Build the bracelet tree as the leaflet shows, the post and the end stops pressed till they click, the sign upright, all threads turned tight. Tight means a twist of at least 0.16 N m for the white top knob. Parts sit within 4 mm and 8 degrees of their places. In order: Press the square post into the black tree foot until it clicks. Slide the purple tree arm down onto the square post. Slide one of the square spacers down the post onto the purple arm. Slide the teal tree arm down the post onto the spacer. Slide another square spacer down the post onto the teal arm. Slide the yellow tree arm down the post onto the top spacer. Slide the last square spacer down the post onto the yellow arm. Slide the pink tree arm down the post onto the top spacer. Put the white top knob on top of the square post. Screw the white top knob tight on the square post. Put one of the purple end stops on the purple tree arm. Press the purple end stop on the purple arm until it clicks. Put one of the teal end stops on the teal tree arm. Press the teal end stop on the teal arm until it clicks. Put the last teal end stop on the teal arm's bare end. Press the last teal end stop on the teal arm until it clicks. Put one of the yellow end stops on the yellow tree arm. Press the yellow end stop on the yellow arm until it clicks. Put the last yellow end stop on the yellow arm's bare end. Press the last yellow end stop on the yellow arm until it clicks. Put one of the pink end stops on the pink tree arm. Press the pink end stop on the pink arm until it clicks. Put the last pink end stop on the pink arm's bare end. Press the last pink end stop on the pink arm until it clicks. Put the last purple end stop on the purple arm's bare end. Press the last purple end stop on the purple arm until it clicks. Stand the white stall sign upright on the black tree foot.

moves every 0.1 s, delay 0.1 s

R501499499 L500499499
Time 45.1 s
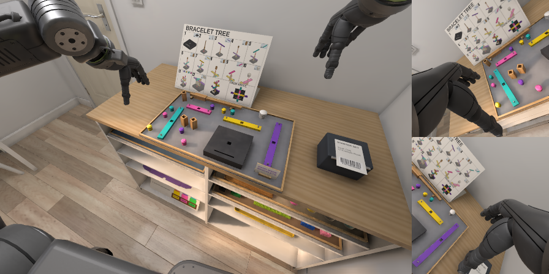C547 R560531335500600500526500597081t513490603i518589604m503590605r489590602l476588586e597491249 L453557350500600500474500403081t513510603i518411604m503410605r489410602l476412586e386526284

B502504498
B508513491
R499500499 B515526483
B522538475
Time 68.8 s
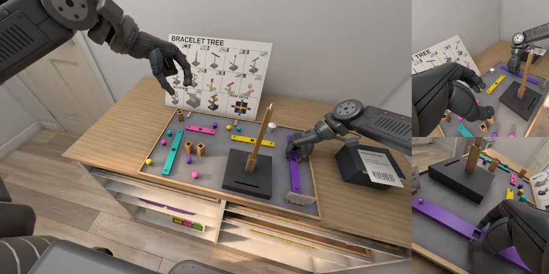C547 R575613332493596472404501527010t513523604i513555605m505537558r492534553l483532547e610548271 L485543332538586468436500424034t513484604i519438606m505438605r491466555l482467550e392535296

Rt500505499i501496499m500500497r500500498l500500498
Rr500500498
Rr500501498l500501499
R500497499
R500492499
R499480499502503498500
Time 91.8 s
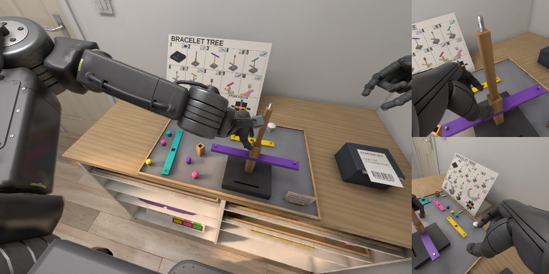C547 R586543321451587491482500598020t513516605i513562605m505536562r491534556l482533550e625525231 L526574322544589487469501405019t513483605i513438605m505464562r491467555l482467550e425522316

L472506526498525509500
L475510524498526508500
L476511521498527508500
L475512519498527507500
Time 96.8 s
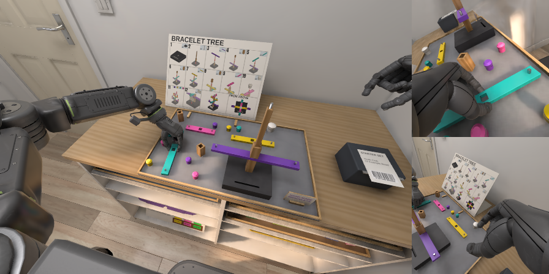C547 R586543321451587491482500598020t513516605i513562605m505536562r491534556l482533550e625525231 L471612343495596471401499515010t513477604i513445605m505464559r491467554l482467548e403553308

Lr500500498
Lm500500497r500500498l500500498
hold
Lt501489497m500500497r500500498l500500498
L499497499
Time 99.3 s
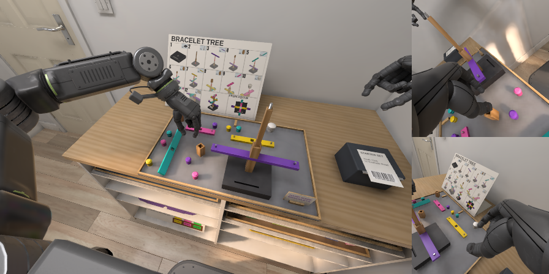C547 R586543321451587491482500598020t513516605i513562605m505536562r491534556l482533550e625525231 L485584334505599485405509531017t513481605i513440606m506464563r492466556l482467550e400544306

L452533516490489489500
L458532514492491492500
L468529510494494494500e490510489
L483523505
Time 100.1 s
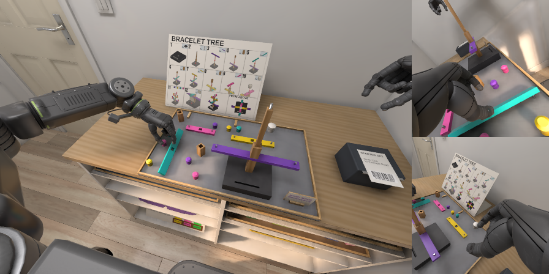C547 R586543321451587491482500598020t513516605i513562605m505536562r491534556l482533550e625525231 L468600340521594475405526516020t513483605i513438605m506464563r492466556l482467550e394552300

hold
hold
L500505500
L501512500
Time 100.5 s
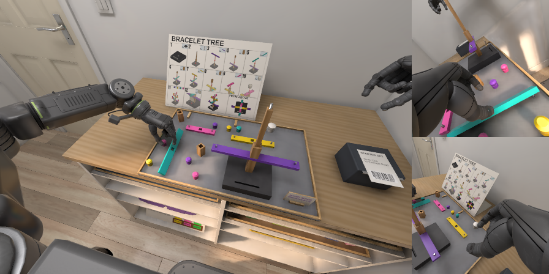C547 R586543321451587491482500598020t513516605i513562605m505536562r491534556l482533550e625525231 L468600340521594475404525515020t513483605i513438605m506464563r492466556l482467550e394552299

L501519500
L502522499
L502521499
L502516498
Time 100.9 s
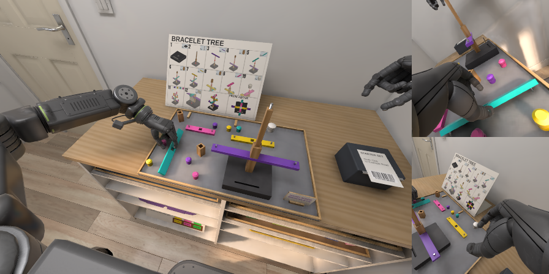C547 R586543321451587491482500598020t513516605i513562605m505536562r491534556l482533550e625525231 L469607340521594475405525515020t513483605i513438605m506464563r492466556l482467550e395554300

L504510498
L506504498
L508500498
L508498497
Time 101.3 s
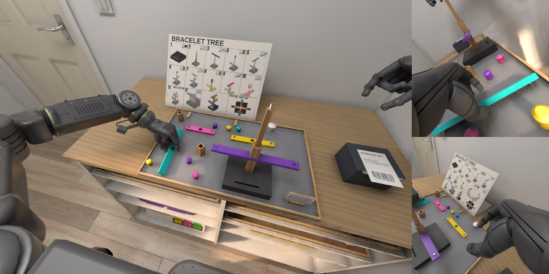C547 R586543321451587491482500598020t513516605i513562605m505536562r491534556l482533550e625525231 L470610340521594475404525515020t513483605i513438605m506464563r492466556l482467550e396555301

L508496497
L507495497
L507495498
L507495498
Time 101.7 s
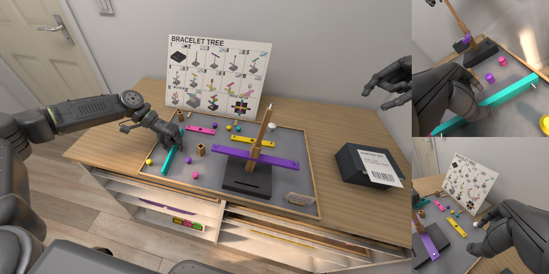C547 R586543321451587491482500598020t513516605i513562605m505536562r491534556l482533550e625525231 L473609340521595475404525516020t513483605i513438605m506464563r492466556l482467550e396555302

L508496498
L508496497
L508496497
L508496497
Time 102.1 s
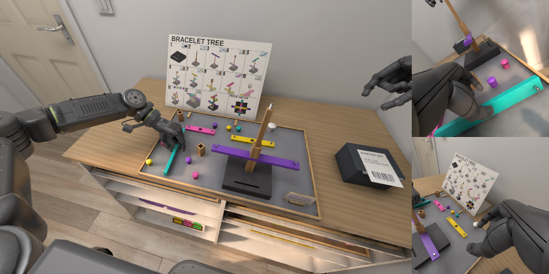C547 R586543321451587491482500598020t513516605i513562605m505536562r491534556l482533550e625525231 L476607339521595475404525515020t513483605i513438605m506464563r492466556l482467550e397555302

L507495497
L506494498e503494504
L503491499500500501500e503492504
L502489500499500503500e504492505
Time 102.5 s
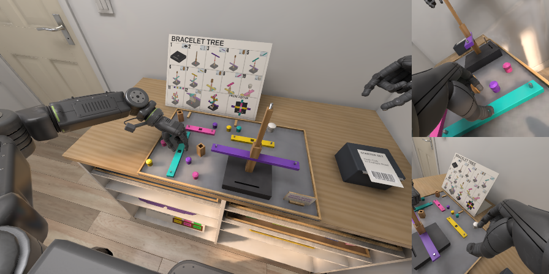C547 R586543321451587491482500598020t513516605i513562605m505536562r491534556l482533550e625525231 L478605339521595475404525515020t513483605i513438605m506464563r492466556l482467550e398553303

L500489502499502507500
L500490504499503511500
L499490505499504515500
L499491506498504516500
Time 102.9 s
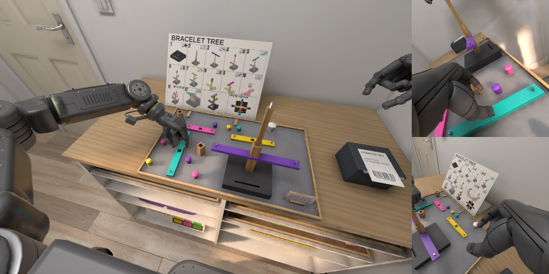C547 R586542321451587491482500598020t513516605i513562605m505536562r491534556l482533550e625525231 L478602340510596473403515518020t513483605i513438605m506464563r492466556l482467550e401550306

L499492505498503515500
L499493504499503512500
L499495502500502508500
hold
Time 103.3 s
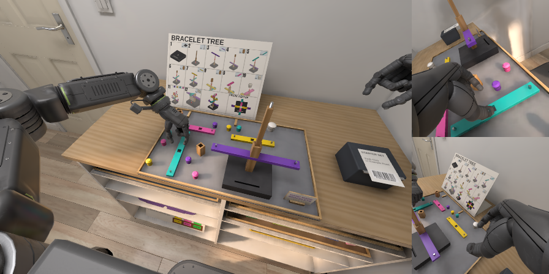C547 R586542321451587491482500598020t513516605i513562605m505536562r491534556l482533550e625525231 L477600341496596471402502521020t513483605i513438605m506464563r492466556l482467550e404547309

hold
hold
L500504499
L500509499
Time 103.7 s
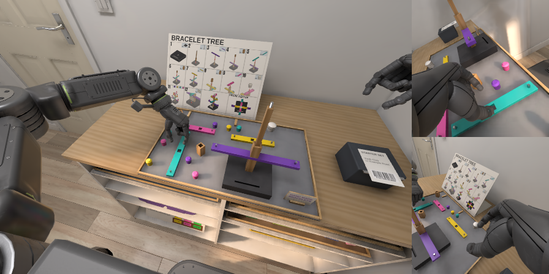C547 R586542321451587491482500598020t513516605i513562605m505536562r491534556l482533550e625525231 L477599342493596472402500521020t513483605i513438605m506464563r492466556l482467550e405547310

L500517499
L499523499
L499527499
L499526499
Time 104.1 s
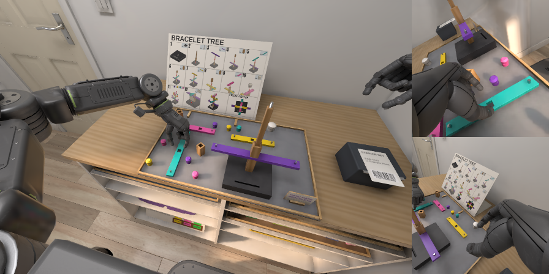C547 R586542321451587491482500598020t513516605i513562605m505536562r491534556l482533550e625525231 L477605342493596472402500521020t513483605i513438605m506464563r492466556l482467550e406549310

L499520499
L499513499
L500506499500500500500
L500502499
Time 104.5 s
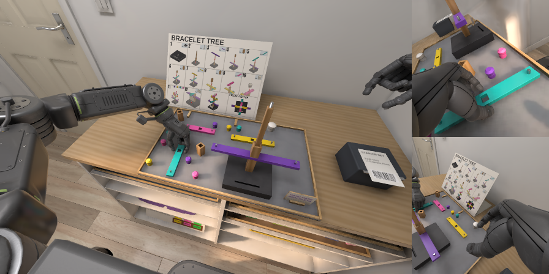C547 R586542321451587491482500598020t513516605i513562605m505536562r491534556l482533550e625525231 L476612341493596471402500521020t513483605i513438605m506464563r492466556l482467550e407552311

hold
Lt500496500i500503500
Lt500493500i500505500
Li500505500
Lt500494500i500505500
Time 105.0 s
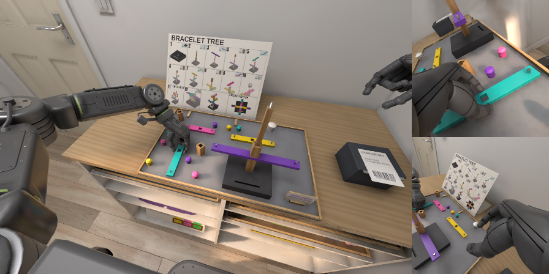C547 R586542321451587491482500598020t513516605i513562605m505536562r491534556l482533550e625525231 L477612341493596471402500521014t513479605i513441605m506464563r492466556l482467550e407552311

Lt500495500i500505500
Lt500499500i500501500
Lt500495498i501505498m500500499r500500499
Lt500490497i501510497m500500497r500500497l500500498
Lt501487496i502512497
Lt501490497i501509498m500500497
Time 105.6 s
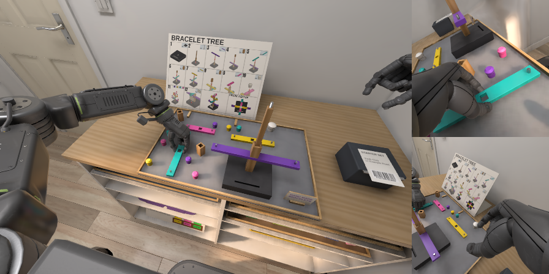C547 R586542321451587491482500598020t513516605i513562605m505536562r491534556l482533550e625525231 L477612341493596471402500521010t513476604i513444605m506463561r492466554l482467549e407552311

Lt501494499i501505499m500500497r500500498l500500498
Lt500496499i500505499r500500498
Lm500500497r500500498l500500498
Lr500499498l500499499
Li501505499l500499499
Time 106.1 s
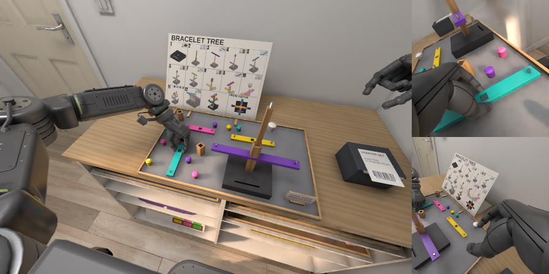C547 R586542321451587491482500598020t513516605i513562605m505536562r491534556l482533550e625525231 L477612341493596471402500521011t513477604i513444605m506463557r492466551l482467546e407552311

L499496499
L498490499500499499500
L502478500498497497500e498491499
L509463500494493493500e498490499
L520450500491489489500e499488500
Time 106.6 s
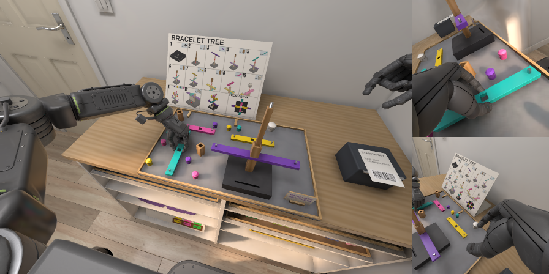C547 R586542321451587491482500598020t513516605i513562605m505536562r491534556l482533550e625525231 L476610341495595471402501520011t513477604i513444605m506463556r492465550l482466545e406551310

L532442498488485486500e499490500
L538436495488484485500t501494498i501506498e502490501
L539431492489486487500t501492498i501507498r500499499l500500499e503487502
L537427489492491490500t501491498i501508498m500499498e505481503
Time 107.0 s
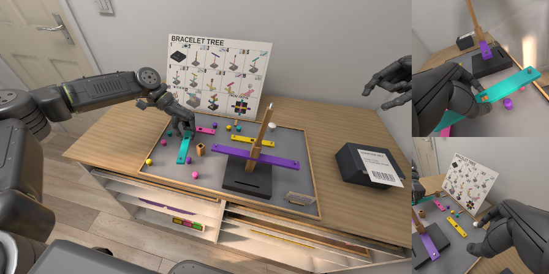C547 R586543321451587491482500598020t513516605i513562605m505536562r491534556l482533550e625525231 L486592341512591461401516505011t513477604i513444605m506463556r492465550l482466545e406548310

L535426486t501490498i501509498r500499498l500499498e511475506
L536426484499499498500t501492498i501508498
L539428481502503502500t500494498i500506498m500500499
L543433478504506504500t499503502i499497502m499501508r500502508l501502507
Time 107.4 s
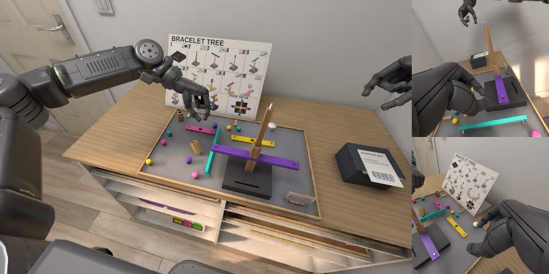C547 R586543321451587491482500598020t513516605i513562605m505536562r491534556l482533550e625525231 L500565337522587456403523496000t514467602i514454603m506462554r492464548l482465543e410537313

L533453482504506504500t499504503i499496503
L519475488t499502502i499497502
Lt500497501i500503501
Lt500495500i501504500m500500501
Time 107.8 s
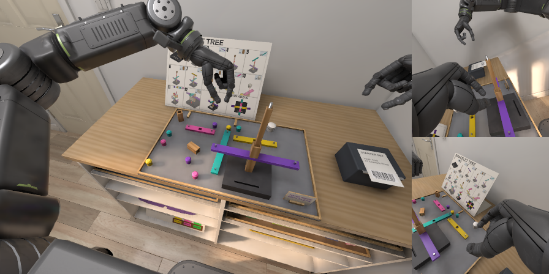C547 R586543321451587491482500598020t513516605i513562605m505536562r491534556l482533550e624525231 L510550332516590459402519503000t513470604i513450605m505464561r492466555l482467550e417531315

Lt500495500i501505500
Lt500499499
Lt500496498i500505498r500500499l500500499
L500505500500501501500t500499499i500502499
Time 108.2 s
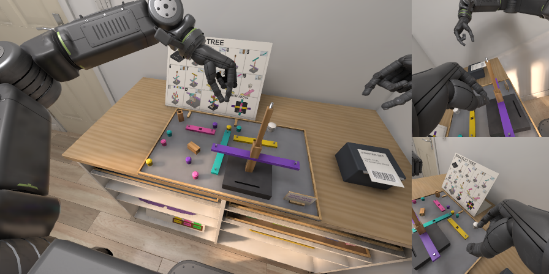C547 R586543321451587491482500598020t513516605i513562605m505536562r491534556l482533550e625525231 L510550331516590459402519503000t513465604i514454606m505464562r492466556l482467550e418531315

L501513503501502502500t500507500i499493500
L503529508502505504500t500515501i499485501l500500501
L506546513502508505500t500516501i499485500r500500501l500500501
L508560517503511507500e528521514
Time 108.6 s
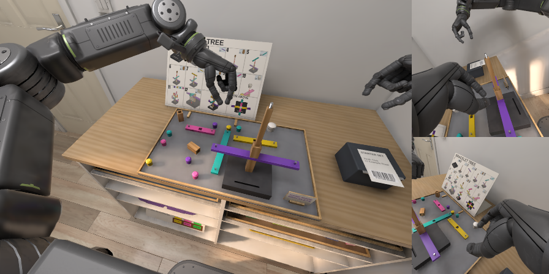C547 R586543321451587491482500598020t513516605i513562605m505536562r491534556l482533550e625525231 L511556333512590459402516507007t513475605i513446606m505464562r492466555l482467550e421534317

L509569519503513508500e535522515
L509571519504513509500e537523513
L509571519504513508500e541525512
L507566516504511507500
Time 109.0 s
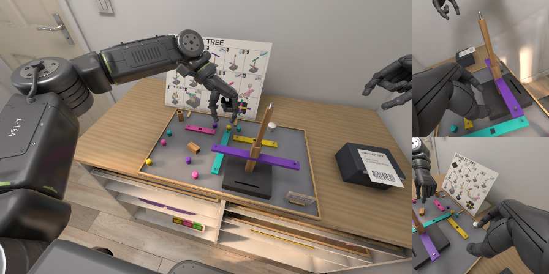C547 R586543321451587491482500598020t513516605i513562605m505536562r491534556l482533550e625525231 L513578340498592461402507521018t513482605i513439605m505464562r492466556l482467550e433542322

L506558513503508506500
L503544508502505504500
L501529503
L499516500
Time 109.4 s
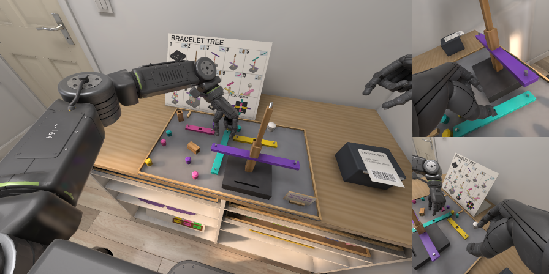C547 R586543321451587491482500598020t513516605i513562605m505536562r491534556l482533550e625525231 L515597344489592463405501530019t513483605i513439605m505464562r492466556l482467550e441549323

hold
L499502499501500500500
L499500499
hold
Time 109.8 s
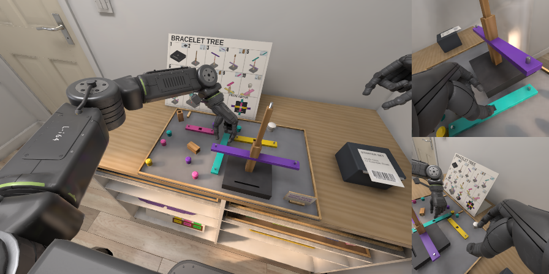C547 R586543321451587491482500598020t513516605i513562605m505536562r491534556l482533550e625525231 L515600344489593464405500530019t513483605i513439605m505464562r492466556l482467550e441550324

hold
hold
hold
L498499499
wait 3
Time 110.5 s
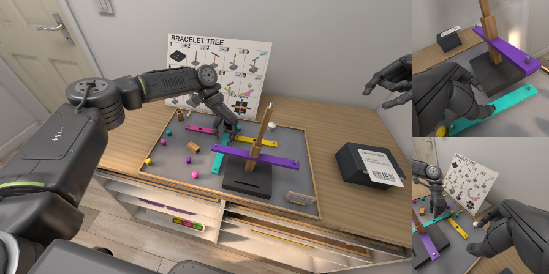C547 R586543321451587491482500598020t513516605i513562605m505536562r491534556l482533550e625525231 L515600344489593464405500530019t513483605i513439605m505464562r492466556l482467550e441550323

L499504499
L499509499
L499518499
L498524500e507510501
L498528500
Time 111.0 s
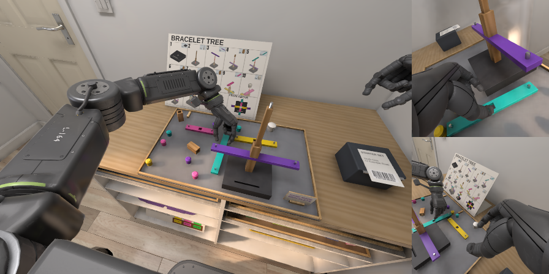C547 R586543321451587491482500598020t513516605i513562605m505536562r491534556l482533550e625525231 L515603344489593464405500530019t513483605i513439605m505464562r492466556l482467550e442552323

L498527500
L499520499
L499513499
L499506499
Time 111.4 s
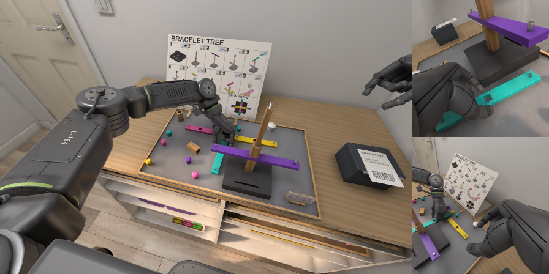C547 R586543321451587491482500598020t513516605i513562605m505536562r491534556l482533550e625525231 L514611344489593464405500530019t513483605i513439605m505464562r492466556l482467550e443555323

hold
L499502498500501500500
Lt500496500i500502500
Lt500494500i500504500
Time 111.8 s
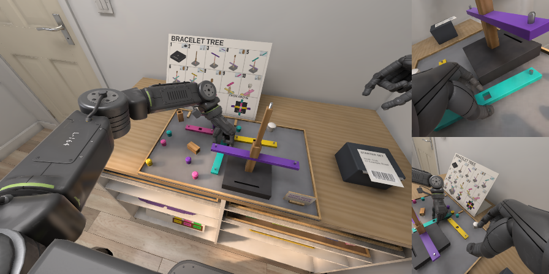C547 R586543321451587491482500598020t513516605i513562605m505536562r491534556l482533550e625525231 L515612345488593464405500531019t513483605i513439605m505464562r492466556l482467550e443556323

Li500504500
Lt500493499i500505500
Lt499492499i500505500
Li500505500
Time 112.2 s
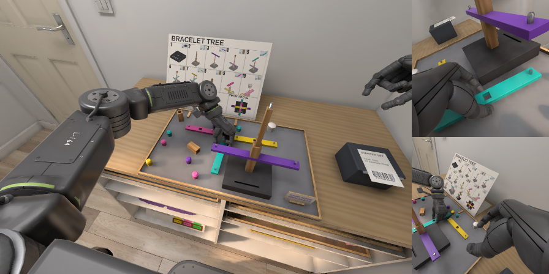C547 R586543321451587491482500598020t513516605i513562605m505536562r491534556l482533550e625525231 L515612345488593465405500531015t513481605i513443605m505464562r492466556l482467550e443556323

Lt499498500i500502500
Lt499494498i500505498r500500499l500500499
Lt500490497i501509497m500500498r500500497l500500498
Lt500486496i502512496m500500497
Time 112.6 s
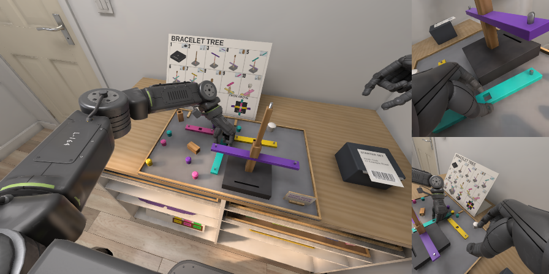C547 R586543321451587491482500598020t513516605i513562605m505536562r491534556l482533550e625525231 L515612345488593464405500531012t514479605i513445605m505464562r492466556l482467550e443556323

Li502510497l501500498
Lm500500497r500500498l501500498
Lr500500498
Lm500500497r500500498l500500498
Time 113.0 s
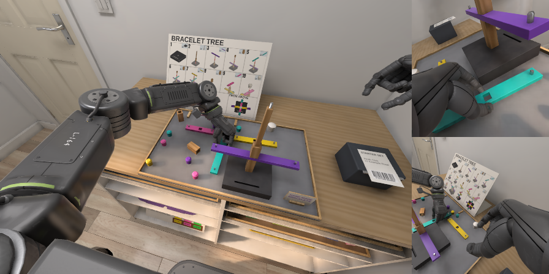C547 R586543321451587491482500598020t513516605i513562605m505536562r491534556l482533550e625525231 L515613344488593464405500531011t514478604i513447605m505463558r492466552l483467547e443556323

hold
Lm500500497r500500498l500500498
hold
L499500498m500500498r500500498l500499498
L498499498
L497496497i501510497m500499498r499499498
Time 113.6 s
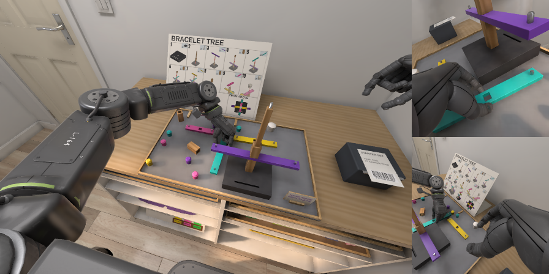C547 R586543321451587491482500598020t513516605i513562605m505536562r491534556l482533550e625525231 L514613344488593464405500531011t514478604i513447605m505463554r492466549l482466544e443556323

L496493496
L497490496t501491498i501507498l500499499
L497489497t501495499i501504499m500500501r500498500l500499500
L498491498m500500502r500499501l500500501
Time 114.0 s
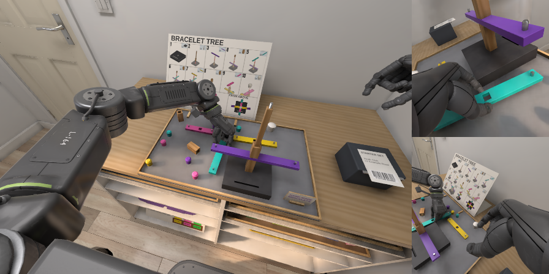C547 R586543321451587491482500598020t513516605i513562605m505536562r491534556l482533550e625525231 L514611343488593464405500531011t513478604i513446605m505463553r491465548l482465543e441555323

Li500505499
Lm500500502r500500502
hold
hold
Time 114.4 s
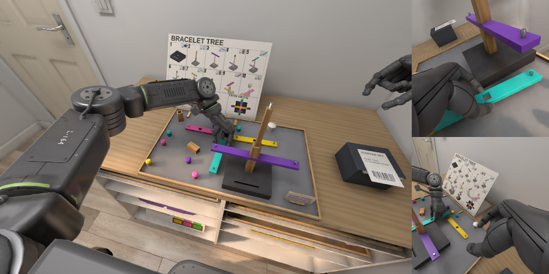C547 R586543321451587491482500598020t513516605i513562605m505536562r491534556l482533550e625525231 L513609343488593464405500531012t513478604i513445605m505463555r492465549l482466544e441554323

L499494499501500499500
L498488499502501498500
L492476502506504495500
L485466506510507491500e480484498
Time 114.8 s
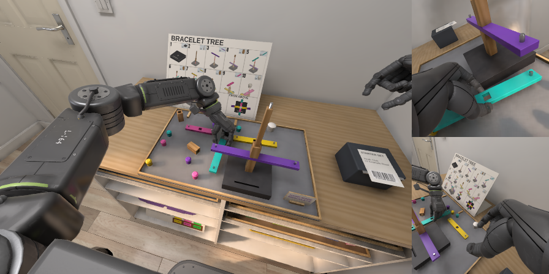C547 R586543321451587491482500598020t513516605i513562605m505536562r491534556l482533550e625525231 L513606343490594467405501532012t513478604i513445605m505463555r492465550l482466544e439553323

L477457510514510486500e471481496
L473452510517512483500
L474448508517512483500i501507498m500500501l500500501
L477446503516511485500t500493499i501508498
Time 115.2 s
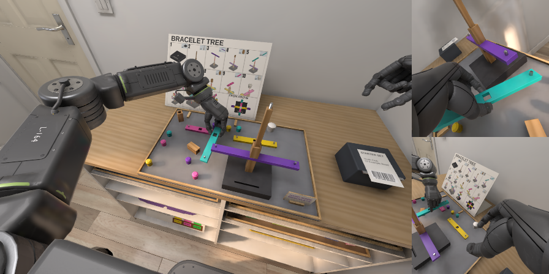C547 R586543321451587491482500598020t513516605i513562605m505536562r491534556l482533550e625525231 L507593347501598482410509543012t513478604i513445605m505463555r492465550l482466544e431548322

L486443496512509488500t500492499i501509498m500500499r500500499l501500500e478482492
L494443489508506492500t501490498i502509498r500500498l500500499e486480494
L504444483t501489497i502511497m500500498l500499498e495476496
L512446479500501499500t501488497m500499498r500499498e503475498
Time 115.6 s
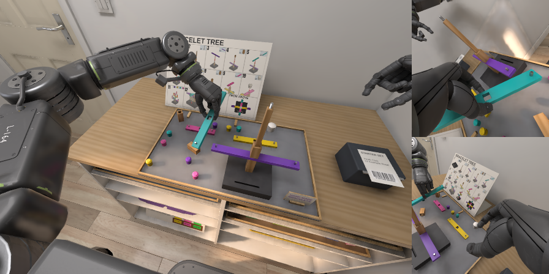C547 R586543321451587491482500598020t513516605i513562605m505536562r491534556l482533550e625525231 L504573346514599496416514553011t513478605i513446605m505463554r492465548l482465544e421540318

L518449476496498502500t501490498i501510497
L523452474493495505500t501492498i501509497
L528455473491493507500t500496499i500505499m500500501
L532458473489492509500t500494499i500506499r500501501l501501501
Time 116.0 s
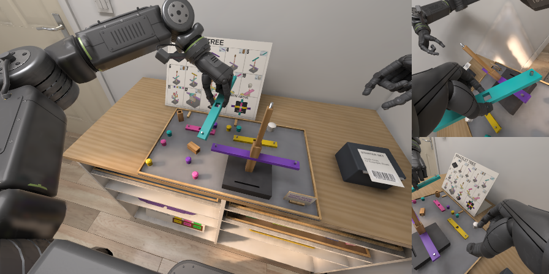C547 R586543321451587491482500598020t513516605i513562605m505536562r491534556l482533550e625525231 L509558339511599492414513550012t514478605i513446605m505462553r492464547l482465543e424533318

L535461473488491510500t501493498i501507498e536472503
L538464473487489512500t501495499i501505499m500501502e540471501
L539467472486488513500r500500501l500500501e542472499
L538471473485488513500t500495499e542477498
